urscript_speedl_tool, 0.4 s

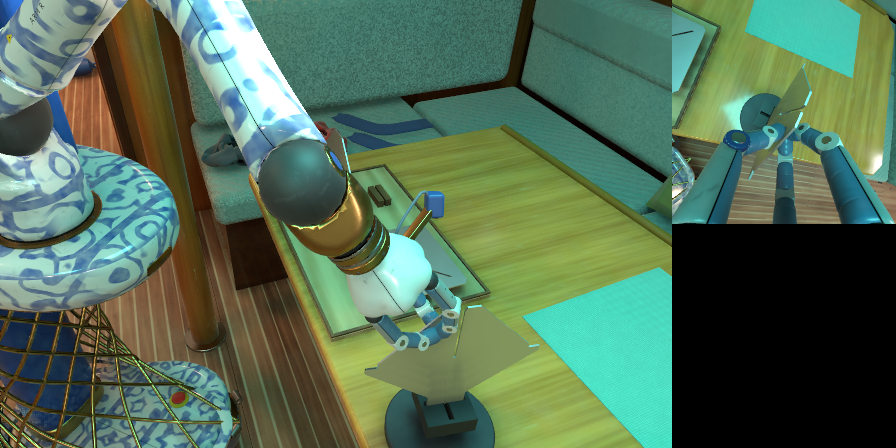R 111 458 400, 56 83 8, 17 -2 -98, 0, tips 0 -7 146, 4 5 146, -5 5 145. Camera 684, 0 61 79, 100 0 0

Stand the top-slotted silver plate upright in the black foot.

speedl(in_tool([-0.017, -0.001, 0.023, 0.00, 0.00, 0.00]), a=5)
rq_move(175)
set_thumb([0.000, 0.000, 0.000])
set_index([0.000, 0.000, 0.000])
set_middle([0.000, 0.000, 0.000])
